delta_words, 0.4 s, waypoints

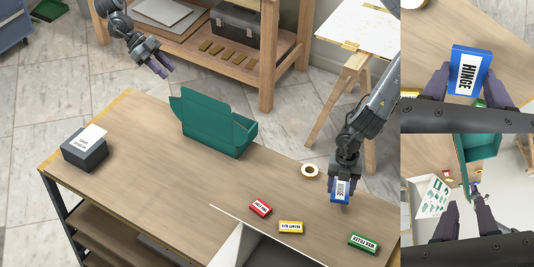R -170 1077 1326, 69 57 -45, 56 -2 83, 30. L 358 1300 991, -2 99 -10, 97 0 -24, 54. Base. Camera 1380, -4 72 69, 100 6 0

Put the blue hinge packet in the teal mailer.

R right 0 L left 100 up 26 away 106 tipaway 1 cw 13 tipleft 2 close 3
